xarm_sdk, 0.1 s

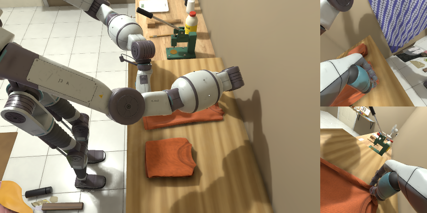R 779 6 31, 0 0 -100, -5 100 0, 0, tips 23 51 152, 30 70 154, 5 67 153. L 452 -27 30, 0 0 -100, -5 100 0, 0, tips 20 -54 151, 30 -70 155, 6 -62 151. Base. Camera 486 -731 922, 4 60 -80, 100 -7 0
right.set_servo_cartesian([778.8, 6.1, 31.0, -180.0, -0.2, -176.9])
right.set_gripper_position(0)
right.move_thumb(23.1, 51.1, 151.7)
right.move_index(30.5, 70.2, 154.4)
right.move_middle(5.3, 67.0, 153.0)
left.set_servo_cartesian([452.2, -27.1, 29.8, -179.8, -0.1, -177.0])
left.set_gripper_position(0)
left.move_thumb(19.6, -53.9, 151.1)
left.move_index(29.7, -69.9, 154.7)
left.move_middle(6.5, -62.4, 151.4)
base.move(0.0, 0.0, 0.0)

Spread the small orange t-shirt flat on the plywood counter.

right.set_servo_cartesian([778.4, 10.1, 30.0, -179.9, -0.1, -176.9])
right.move_thumb(24.6, 76.0, 140.5)
right.move_index(28.9, 51.9, 146.8)
right.move_middle(6.6, 60.9, 150.2)
left.set_servo_cartesian([451.7, -23.1, 28.8, -179.9, -0.1, -177.0])
left.move_thumb(25.0, -76.8, 141.0)
left.move_index(28.9, -50.3, 146.4)
left.move_middle(6.7, -59.3, 149.7)
base.move(0.1, 0.0, 0.0)
